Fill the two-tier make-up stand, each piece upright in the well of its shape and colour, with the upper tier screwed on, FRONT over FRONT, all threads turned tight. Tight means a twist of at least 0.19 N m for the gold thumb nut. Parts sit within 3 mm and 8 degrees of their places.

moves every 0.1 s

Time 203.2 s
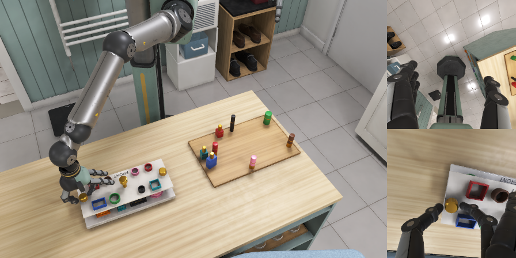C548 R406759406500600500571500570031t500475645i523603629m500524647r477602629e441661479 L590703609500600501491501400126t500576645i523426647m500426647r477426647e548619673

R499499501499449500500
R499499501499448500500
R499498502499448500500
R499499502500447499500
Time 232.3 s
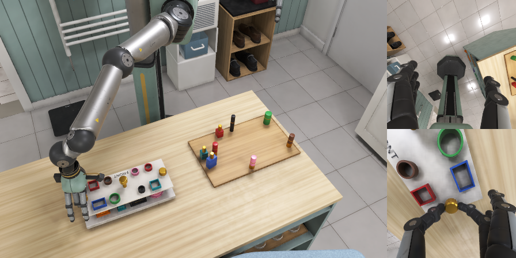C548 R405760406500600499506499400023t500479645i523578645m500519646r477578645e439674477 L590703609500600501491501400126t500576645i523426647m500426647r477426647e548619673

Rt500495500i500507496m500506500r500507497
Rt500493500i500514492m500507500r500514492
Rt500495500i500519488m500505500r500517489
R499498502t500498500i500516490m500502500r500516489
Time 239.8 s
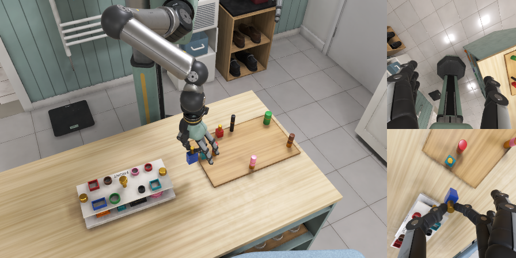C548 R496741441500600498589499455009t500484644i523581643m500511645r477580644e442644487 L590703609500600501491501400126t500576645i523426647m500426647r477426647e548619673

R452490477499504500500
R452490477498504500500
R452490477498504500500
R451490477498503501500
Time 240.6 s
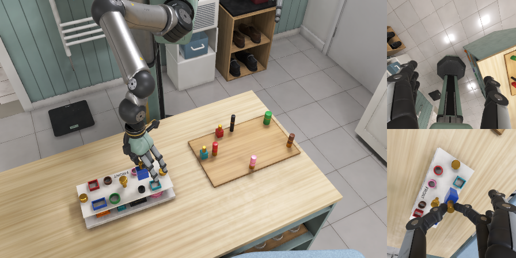C548 R454733419500600493583497445009t500484644i523578645m500511645r477578645e434640495 L590703609500600501491501400126t500576645i523426647m500426647r477426647e548619673

R451490477499504500500
R452490477498504501500
R452491476498504501500
R452494476498504500500
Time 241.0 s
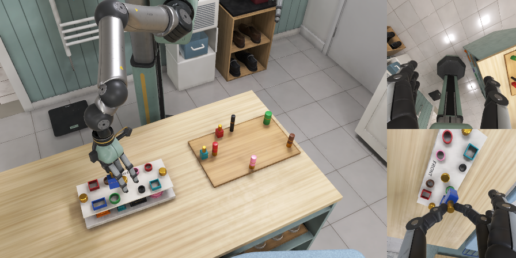C548 R432729408499600492580496440009t500484644i523578645m500511645r477578645e437642491 L590703609500600501491501400126t500576645i523426647m500426647r477426647e548619673

R457504479498503500500
R468520485498503501500
R480528492
R491525497
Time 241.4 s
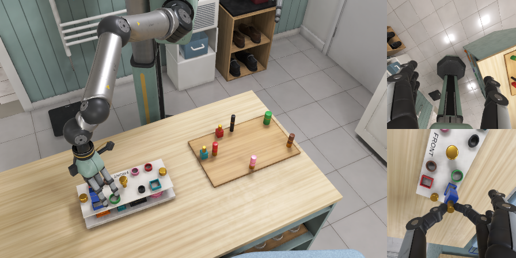C548 R420738402499600491578495438009t500484644i523578645m500511645r477578645e438651485 L590703608500600501491501400126t500576645i523426647m500426647r477426647e548619673

R498514501
R500506502
R500501502
hold
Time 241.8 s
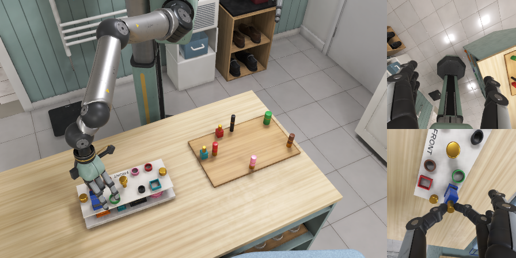C548 R420741402498599490578495438009t500484644i523578645m500511645r477578645e437653484 L590703609500600501491501400126t500576645i523426647m500426647r477426647e548619673

hold
hold
hold
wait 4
R499499501500498499500
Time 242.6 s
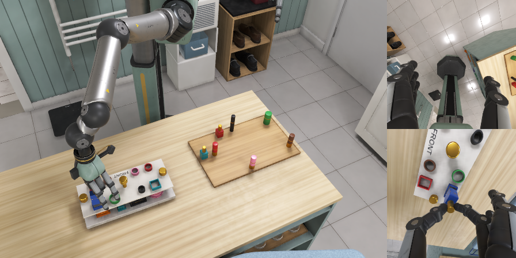C548 R420741402498599490578495438009t500484644i523578645m500511645r477578645e437653484 L590703609500600501491501400126t500576645i523426647m500426647r477426647e548619673

R499500501499494499500
R499501502498493500500
R498502502
R499502501
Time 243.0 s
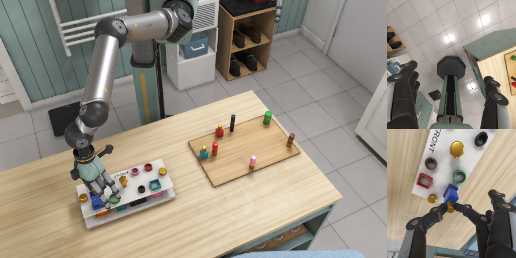C548 R420742402499599488582494444009t500484644i523578645m500511645r477578645e435653486 L590703609500600501491501400126t500576645i523426647m500426647r477426647e548619673

R499502501
R499501502
R500500504
R500500504
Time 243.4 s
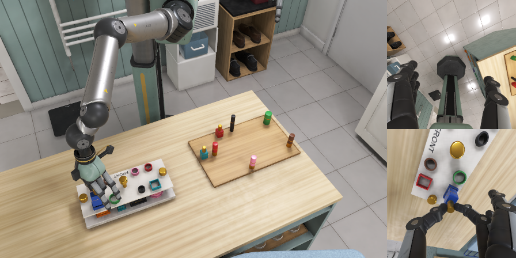C548 R420743402499599488582494443009t500484644i523578645m500511645r477578645e435653486 L590703609500600501491501400126t500576645i523426647m500426647r477426647e548619673

R500500502501500499500
R499501500502500499500
R499502499503500500500
R499502498504500500500
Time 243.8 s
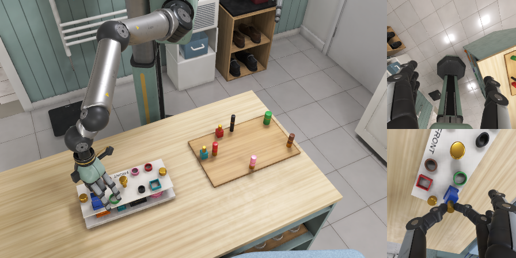C548 R421744402500600492582496443009t500484644i523578645m500511645r477578645e437655484 L590703609500600501491501400126t500576645i523426647m500426647r477426647e548619673

R499502497504500499500
R498503498504500499500
R498503499503500500500
R499502500502500500500
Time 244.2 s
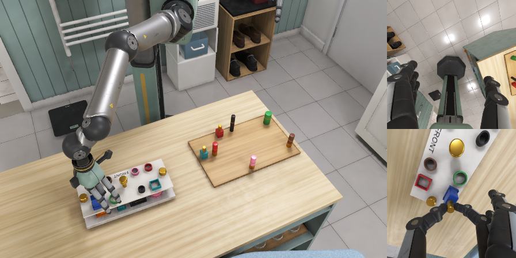C548 R420746401501600498582498443009t500484644i523578645m500511645r477578645e443660478 L590703609500600501491501400126t500576645i523426647m500426647r477426647e548619673

R499501501
hold
hold
hold
R500499501
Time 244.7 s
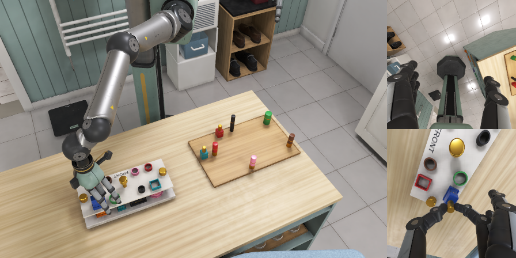C548 R420746401501600498582498443009t500484644i523578645m500511645r477578645e444661477 L590703609500600501491501400126t500576645i523426647m500426647r477426647e548619673

hold
Rt500505498m500492497
R499499502t500499500m500499500
Rm500501500
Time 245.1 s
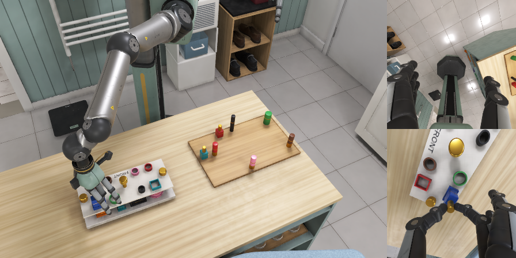C548 R420746400501600498582498443011t500483644i523578645m500512645r477578645e444661477 L590703609500600501491501400126t500576645i523426647m500426647r477426647e548619673

hold
Rt500499500m500501500
hold
Rt500498500m500502500
Rm500502499
hold
Ri500512494m500503500r500512494
R499493501i500514492m500504501r500514492
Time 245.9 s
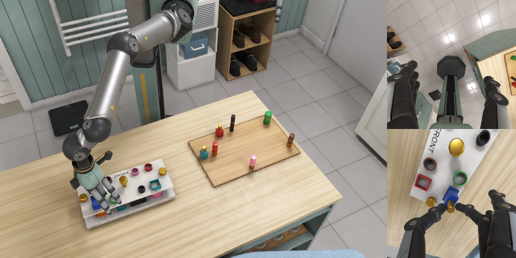C548 R420746400501600498582498443017t500480644i523580644m500515645r477580644e444661477 L590703609500600501491501400126t500576645i523426647m500426647r477426647e548619673

R499481501t500499501i500517489m500504502r500517489
R500475502i500514490r500514490
R500477502t500499501i500511492r500511492
R499485502i500507494
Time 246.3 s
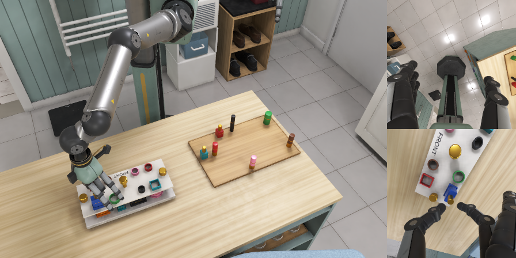C548 R420738401501600498582498443022t500479645i523599632m500519647r477600632e446657478 L590703609500600501491501400126t500576645i523426647m500426647r477426647e548619673

Rr500503497
R499499501i500501499
Ri500504496
Ri500504496r500504497
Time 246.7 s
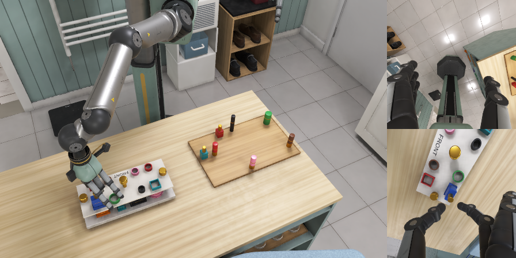C548 R420736400501600498582498443022t500479645i523600632m500519647r477600632e447656478 L590703609500600501491501400126t500576645i523426647m500426647r477426647e548619673

Ri500504496
Ri500503498r500503497
R499498503i500502498r500501499
Ri500503497
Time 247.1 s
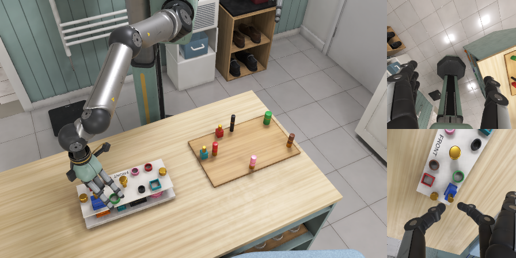C548 R420736401501600498582498443022t500479645i523601631m500519647r477603629e447656478 L590703609500600501491501400126t500576645i523426647m500426647r477426647e548619673

hold
hold
B503503497
B513509487
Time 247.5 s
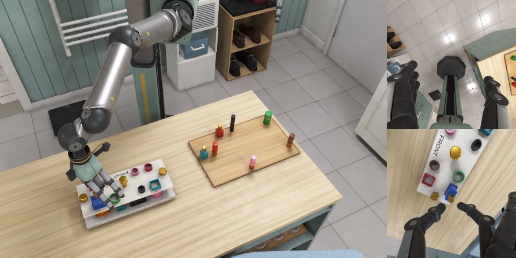C548 R420736401501600498582498443022t500479645i523603629m500519647r477603629e447656479 L590703608500600501490501400126t500576645i523426647m500426647r477426647e549619673

B527518475
B537525465
B540527463
B537525466
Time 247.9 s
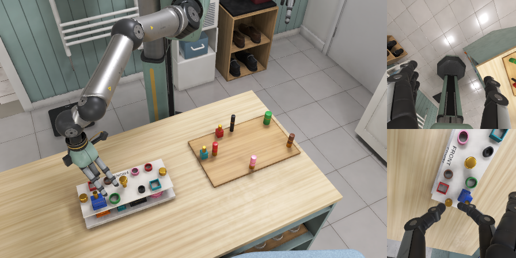C548 R416735415500600498576498435022t500479645i523603629m500519647r477603629e449655490 L605703606500600501481501402126t500576645i523426647m500426647r477426647e569619673

B528519474
B514509487
hold
hold
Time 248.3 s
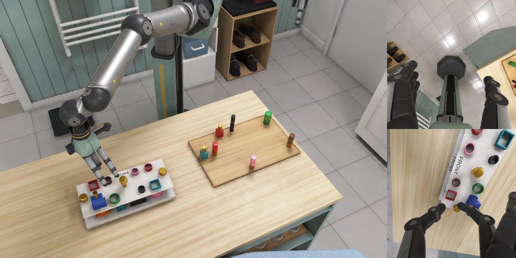C548 R415736422500600498573498432022t500479645i523603629m500519647r477603629e452656494 L613703603500600501476501403126t500576645i523426647m500426647r477426647e580619672

hold
hold
hold
hold
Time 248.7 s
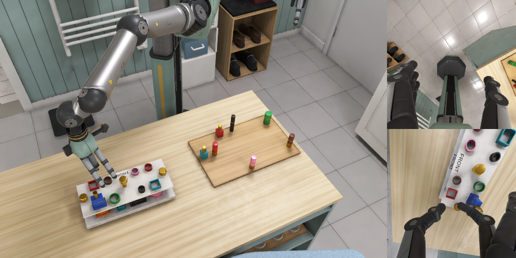C548 R414736422500600498573498432022t500479645i523603629m500519647r477603629e451655495 L612703603500600501476501403126t500576645i523426647m500426647r477426647e580619672

hold
hold
hold
R510499506
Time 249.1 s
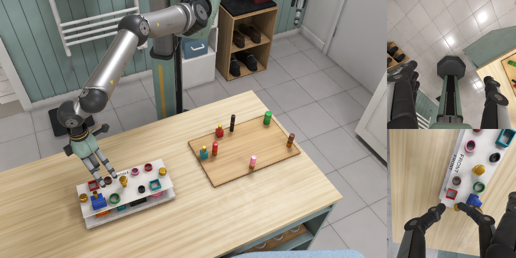C548 R414736422501600498573498432022t500479645i523603629m500519647r477603629e451656494 L612703603500600501476501403126t500576645i523426647m500426647r477426647e580619672

R524498512500499500500
R537501518500498500500
R545506522500497500500
R548508523500497500500
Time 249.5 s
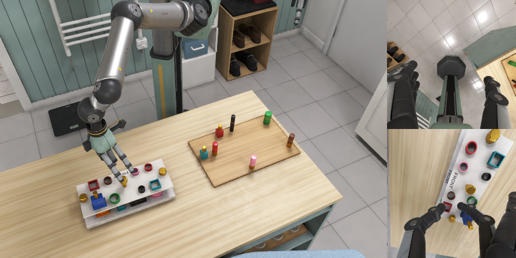C548 R429738428500600498575499434022t500479645i523603629m500519647r477603629e445648504 L613703603500600501476501403126t500576645i523426647m500426647r477426647e580619672

R548509522501497500500
R549510522501497499500
R549510522501497499500
R550510522501497500500
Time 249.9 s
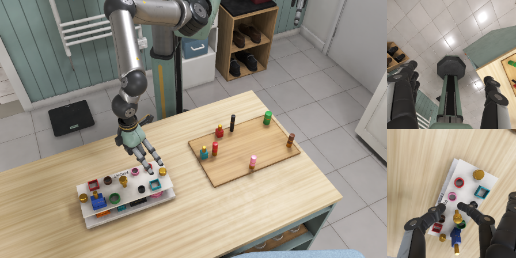C548 R451742438500600499578499437022t500479645i523603629m500519647r477603629e439646510 L613703603500600501476501403126t500576645i523426647m500426647r477426647e580619672

R550509522500497500500
R549509522500497499500
R549510523501497499500
R548510522501497500500
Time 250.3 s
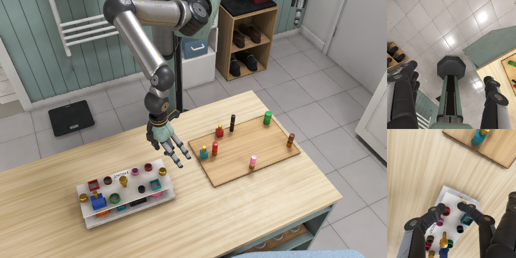C548 R474747447500600499580500441022t500479645i523603629m500519647r477603629e439648509 L613703603500600501476501403126t500576645i523426647m500426647r477426647e580619672

R548509522
R549509522500497499500
R548509522500497499500
R545509521501497500500
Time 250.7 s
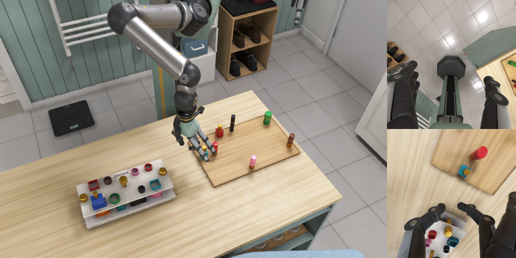C548 R496752456500600499583500444022t500479645i523603629m500519647r477603629e443652503 L613703603500600501476501403126t500576645i523426647m500426647r477426647e580619672

R540508518
R529509513500498500500
R515509508
R505505504
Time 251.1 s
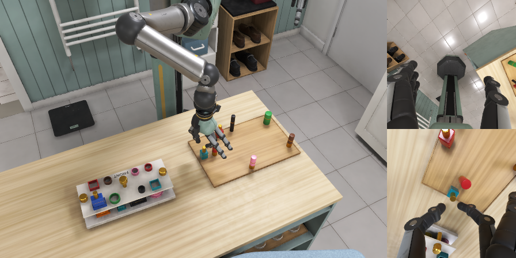C548 R509756462499600500584501446022t500479645i523603629m500519647r477603629e449656496 L613703603500600501476501403126t500576645i523426647m500426647r477426647e580619672

hold
hold
hold
hold
hold
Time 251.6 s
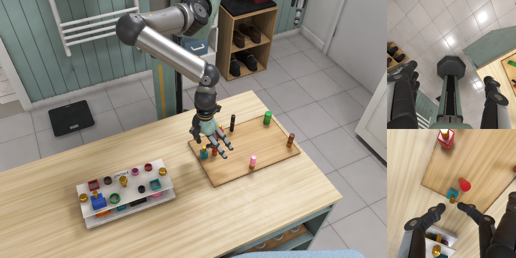C548 R509757462500600500584500446022t500479645i523603629m500519647r477603629e449656496 L613703603500600501476501403126t500576645i523426647m500426647r477426647e580619672

hold
R499499500
hold
hold
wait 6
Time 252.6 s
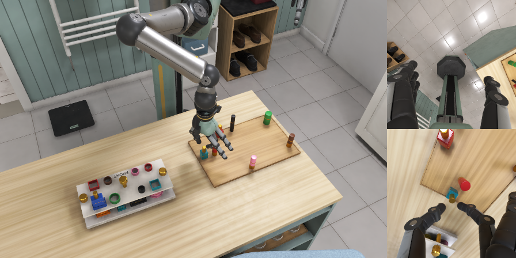C548 R509757462500600500584500446022t500479645i523603629m500519647r477603629e449656496 L613703603500600501476501403126t500576645i523426647m500426647r477426647e580619672

R501507502
R502516503
R501517502
R500513501
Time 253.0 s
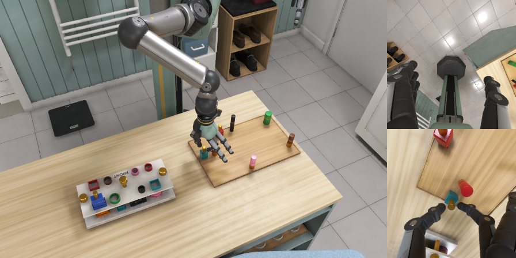C548 R510763462500600500584500446022t500479645i523603629m500519647r477603629e451658494 L613703603500600501476501403126t500576645i523426647m500426647r477426647e580619672

R499507501
hold
hold
R500499502
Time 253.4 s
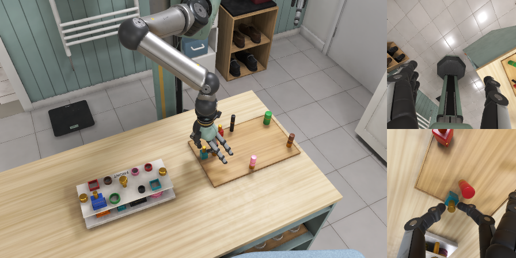C548 R510764462500600500584500446022t500479645i523603629m500519647r477603629e451658493 L613703603500600501476501403126t500576645i523426647m500426647r477426647e580619672

Rt500502500m500498500
Rt500505500m500495500
Rt500505500m500495500
Rt500505500m500495500
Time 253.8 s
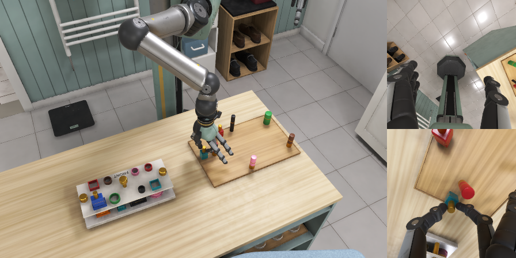C548 R510764462500600500584500446014t500483645i523603629m500515647r477603629e451659493 L613703603500600501476501403126t500576645i523426647m500426647r477426647e580619672

Rt500502499m500497499
Rt500506498i500497503m500491497r500497503
Rt500510496i500494505m500484493r500494505
Rt500513495m500481492r500494505
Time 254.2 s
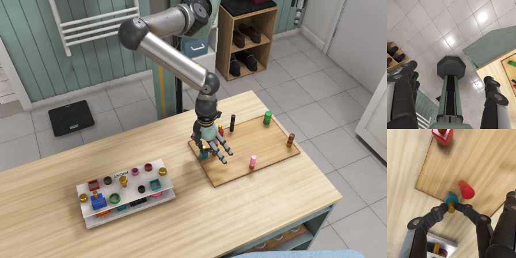C548 R510764462500600500584500446010t500485645i523599632m500513646r477599632e451659493 L613703603500600501476501403126t500576645i523426647m500426647r477426647e580619672

Ri500494505r500494505
Ri500494505m500482492r500494505
R498497500t500512495i500494505r500494505
R495489497i500493505r500493505
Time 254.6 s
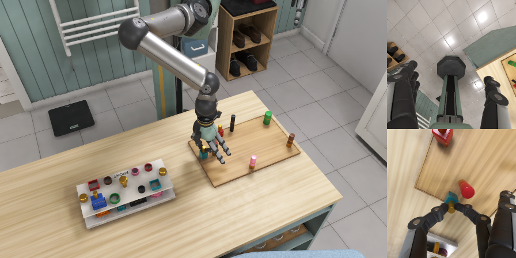C548 R509764462500600500584500446009t500486645i523593637m500512646r477593637e451658494 L613703603500600501476501403126t500576645i523426647m500426647r477426647e580619672

R490482493
R480479484498500500500
R471480475498500501500i500496502r500498501
R466480470498500501500i500496502r500497501
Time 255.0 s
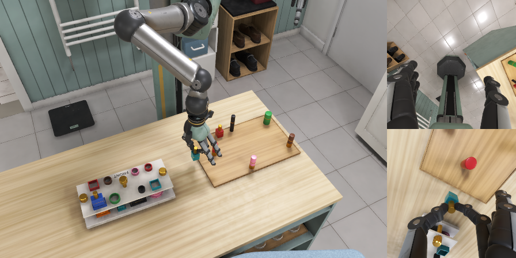C548 R500755453499600498584500446009t500486644i523587641m500512646r477588640e448654498 L612703603500600501476501403126t500576645i523426647m500426647r477426647e580619672

R467480470497500501500i500496502r500497502
R467480470497500501500i500495502r500496502
R466480470497500501500i500495502r500495503
R467481471497500501500i500495502r500498501
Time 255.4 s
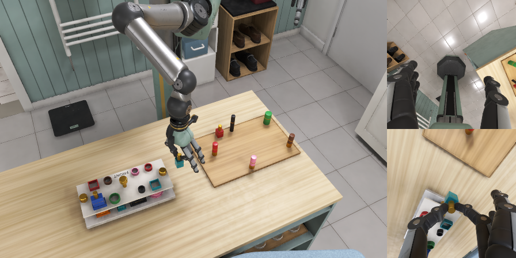C548 R485747439498600494584499446009t500486644i523581643m500512646r477583643e447649501 L613703603500600501476501403126t500576645i523426647m500426647r477426647e580619672

R466480471498500501500i500496502r500498501
R467480471498500502500
R468483471497500502500
R472494475497499501500
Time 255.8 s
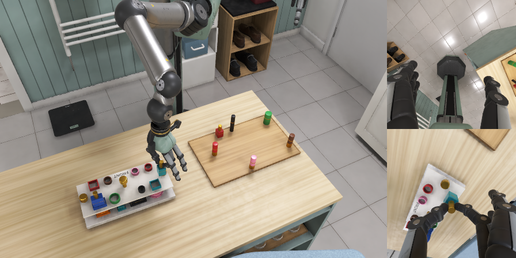C548 R471739425496599491585499447009t500486644i523578645m500512646r477582644e449646501 L613703603500600501476501403126t500576645i523426647m500426647r477426647e580619672

R477506481r500498501
R486513489498500501500
R495513497
R499508502
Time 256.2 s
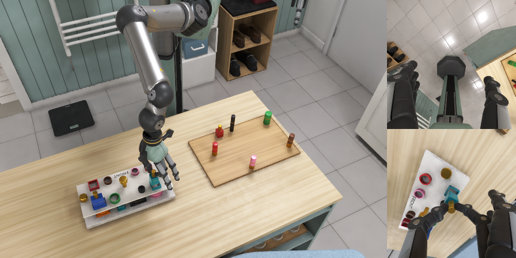C548 R466745421495599489585499447009t500486644i523578645m500512646r477581644e450649498 L612703603500600501476501403126t500576645i523426647m500426647r477426647e580619672

R500503502
hold
hold
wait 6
R500499501500500499500
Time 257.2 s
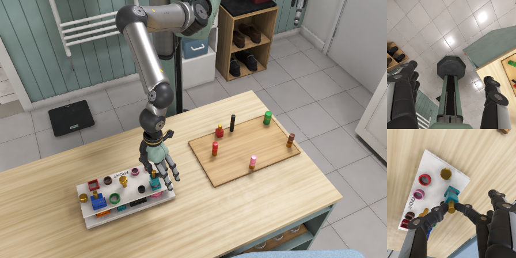C548 R466746421495599489585498447009t500486644i523578645m500512646r477581644e450650498 L613703603500600501476501403126t500576645i523426647m500426647r477426647e580619672

R500500502499500498500
R500501502
R499502502499500499500
R500502502
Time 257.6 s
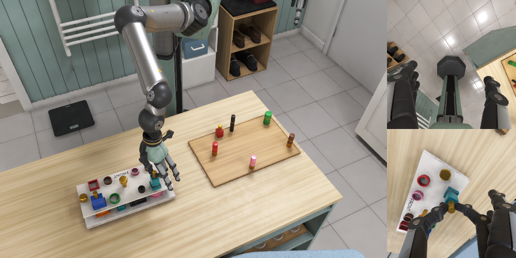C548 R466747421497599488585496447009t500486644i523578645m500512646r477581644e449651499 L612703603500600501476501403126t500576645i523426647m500426647r477426647e580619672

R500501503
R500500503
R500500502501500500500
R499500500502500499500
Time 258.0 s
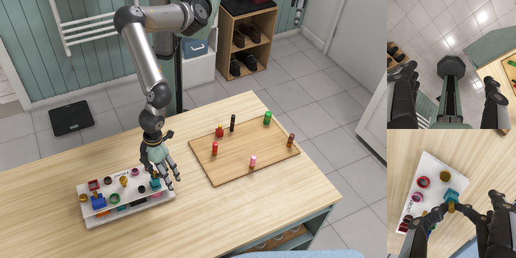C548 R467747422497599488585496447009t500486644i523578645m500512646r477581644e448651499 L613703603500600501476501403126t500576645i523426647m500426647r477426647e580619672

R499501499503500498500
R498502498504500498500
R498502498504500498500
R498503499504501498500
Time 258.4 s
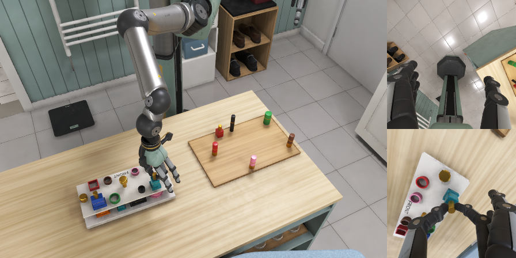C548 R466749421500600494585497447009t500486644i523578645m500512646r477581644e451653496 L613703603500600501476501403126t500576645i523426647m500426647r477426647e580619672

R498502499504501499500
R499502499503500499500
R499501500
R499501502
